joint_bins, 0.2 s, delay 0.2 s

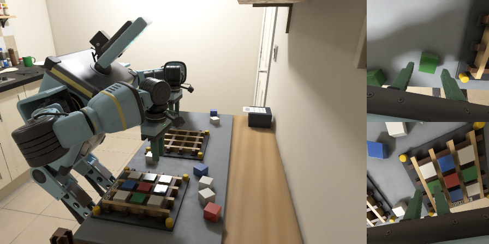R joints 139 60 -89 112 -76 101 -117, 461 -299 992, 1 0 -100, -16 -99 0, 24. L joints 120 51 -75 131 98 -101 -109, 385 201 932, 0 0 -100, -16 -99 0, 56. Torso joints 343. Base. Camera 691 -970 1406, -20 90 -39, 98 22 0

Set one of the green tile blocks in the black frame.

128 128 128 128 128 128 128 56 124 128 126 129 122 131 128 129 128 128 128 128
